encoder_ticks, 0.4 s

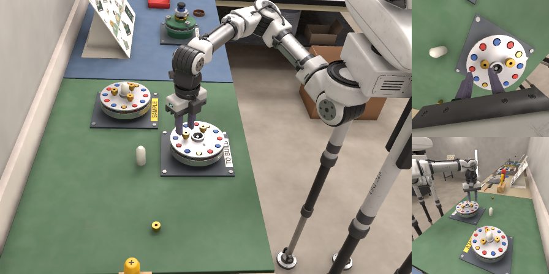R joints 61 109 -83 113 111 -88 105, 675 -8 979, -1 0 -100, -78 -63 1, 34. Torso joints 599. Base. Camera 743 895 1729, -11 -75 -65, -99 7 8
2738,3292,1098,3339,3305,1042,3237,34,599,0,0,2048

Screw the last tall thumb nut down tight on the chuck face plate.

2575,3258,1089,3275,3269,1017,2974,34,599,0,0,2048
